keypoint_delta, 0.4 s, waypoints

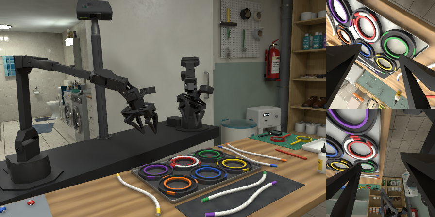R -61 230 901, 40 88 25, -74 15 66, 61. L 115 232 1030, -4 82 -58, 75 41 52, 59. Camera 372, -1 16 99, 100 4 0

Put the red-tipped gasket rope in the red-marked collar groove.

R491498502504497494506502495 L501497508497499501504504505
